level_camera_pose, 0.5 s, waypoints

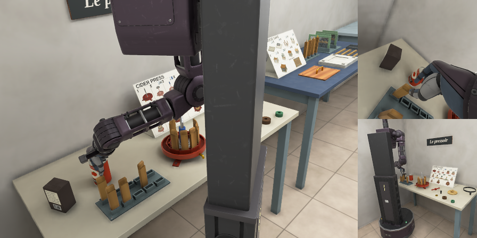R -292 525 695, -5 100 5, -65 -7 75, 8, tips 13 25 105, 13 54 105, 5 37 62, -9 34 55, -18 32 50. Base. Camera 670, -4 47 88, 100 8 0
R427631424495600505435493575008t500500500i500500500m500500500r500500500l500500500 B500500500

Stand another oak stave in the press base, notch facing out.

R426633426497600502437496578008t500501500i500499500l501500500
